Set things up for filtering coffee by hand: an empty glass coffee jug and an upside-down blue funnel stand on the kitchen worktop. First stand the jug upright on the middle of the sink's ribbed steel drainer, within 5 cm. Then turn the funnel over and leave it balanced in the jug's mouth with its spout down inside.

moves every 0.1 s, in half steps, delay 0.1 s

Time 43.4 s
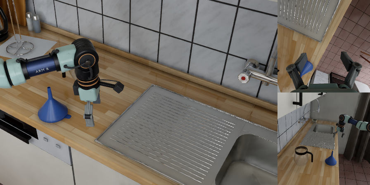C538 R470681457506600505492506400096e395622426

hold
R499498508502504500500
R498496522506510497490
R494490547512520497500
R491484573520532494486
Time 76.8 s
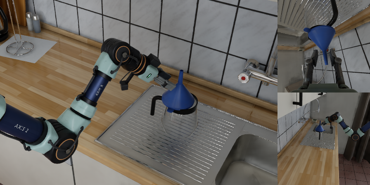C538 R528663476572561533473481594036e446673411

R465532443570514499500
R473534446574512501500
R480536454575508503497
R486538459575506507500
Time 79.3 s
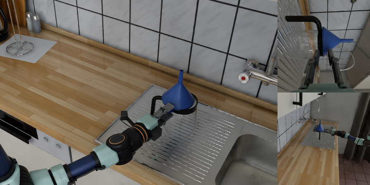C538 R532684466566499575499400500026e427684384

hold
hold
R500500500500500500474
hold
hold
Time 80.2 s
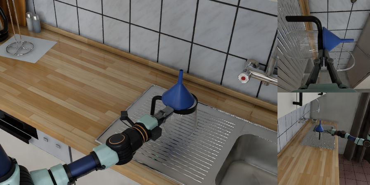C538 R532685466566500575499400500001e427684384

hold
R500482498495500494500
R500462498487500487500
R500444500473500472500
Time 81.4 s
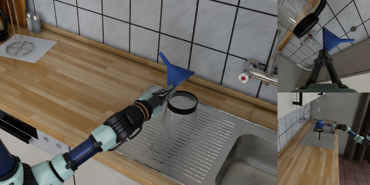C538 R531660467566500575434453558001e430683386

R495466507444500437500
R495470507442500435500
R495476509442500437500
R497480506442500437500
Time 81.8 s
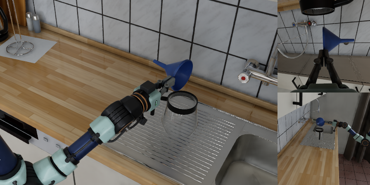C538 R530653468566500575426512566001e432683387

R496486504444500439500
R496490504442500437500
R498492504442500437500
R498496504442500437500
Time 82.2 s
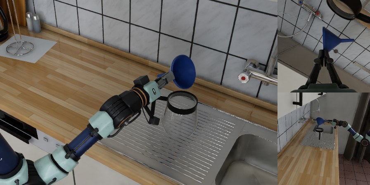C538 R529651469566500575444566550001e432683388

R500504502442500437500
R498536502444500437500
R500568502448500441500
R498592500460500456500
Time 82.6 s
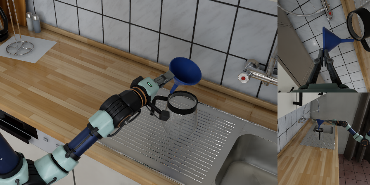C538 R529655470566500575482597516001e430683387

R500596500473500472500
R500588500
R500576500496500496500
R500554498
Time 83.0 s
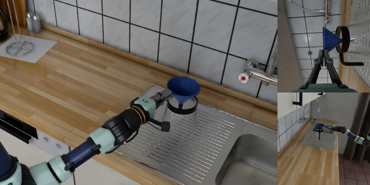C538 R529673470566499575499600501001e427684385

R500534498
R500516500
R500506500
hold
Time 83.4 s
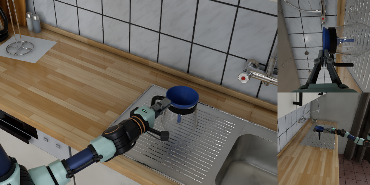C538 R529679470566500575500600501001e427684385

hold
R498502500498500500514
hold
hold
hold
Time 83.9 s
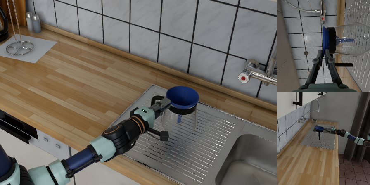C538 R529679470566500575500600500019e426684384

R500498498
R493498493
R482500482500500500506
R467498465
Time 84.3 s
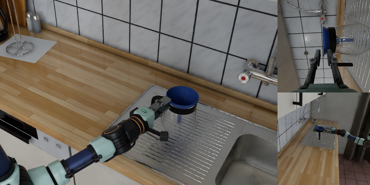C538 R528679469566500575500600500020e425684383

R455496450500500500528
R446482441
R444470441502500500529
R453470450
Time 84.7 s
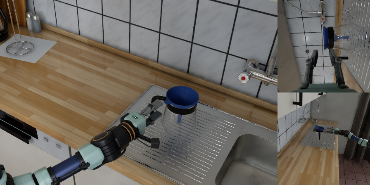C538 R519677459566501575500600500049e413684376

R467476465
R484486483
R496494496
hold
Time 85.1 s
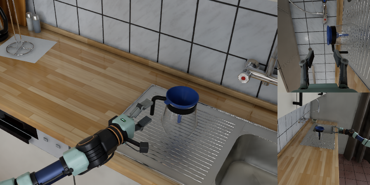C538 R513673452566500575499600500060e407684373

hold
hold
hold
hold
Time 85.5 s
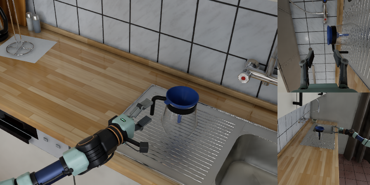C538 R513673452566500575500600500060e408684373

hold
hold
hold
hold
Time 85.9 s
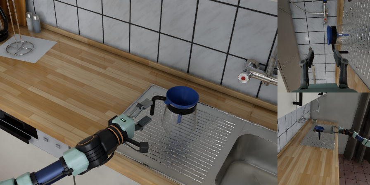C538 R513673452566500575500600501060e408684373

hold
hold
hold
hold
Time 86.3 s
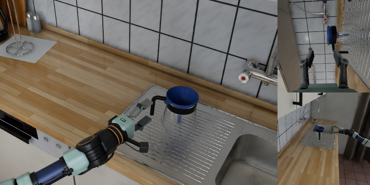C538 R513673452566500575500600501060e408684373

done
